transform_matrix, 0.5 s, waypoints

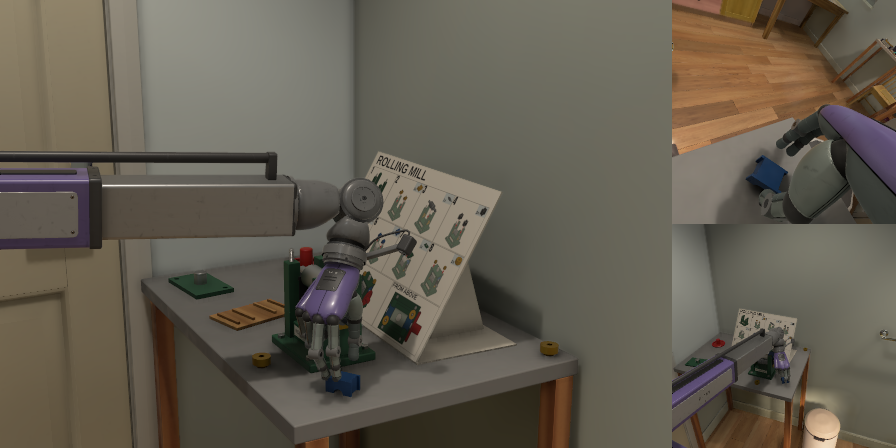R 715 -143 46, 10 -1 -99, -78 -62 -7, 50, tips 15 15 122, 24 80 123, 7 80 123, -8 32 78, -18 32 70. Base. Camera 265 -1266 555, 36 90 -25, 93 -37 -1
matrix: 0.619 -0.779 0.100 0.715 -0.782 -0.623 -0.013 -0.143 0.072 -0.070 -0.995 0.046; gripper: 0.050; thumb: 0.015 0.015 0.122; index: 0.024 0.080 0.123; middle: 0.007 0.080 0.123; ring: -0.008 0.032 0.078; little: -0.018 0.032 0.070
base: 0.000 0.000 0.000

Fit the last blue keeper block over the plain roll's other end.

matrix: 0.620 -0.778 0.100 0.716 -0.781 -0.624 -0.012 -0.144 0.071 -0.070 -0.995 0.031; gripper: 0.041; thumb: 0.015 0.019 0.122; index: 0.024 0.075 0.123; middle: 0.007 0.075 0.123; ring: -0.008 0.031 0.077
